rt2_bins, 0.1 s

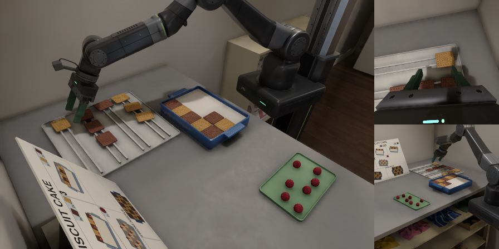R 876 -111 914, 51 7 -86, 13 -99 0, 72. Base. Camera 885 628 1419, -40 -66 -64, -87 49 4

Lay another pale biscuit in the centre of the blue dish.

0 138 123 125 127 129 133 88 128 128 128
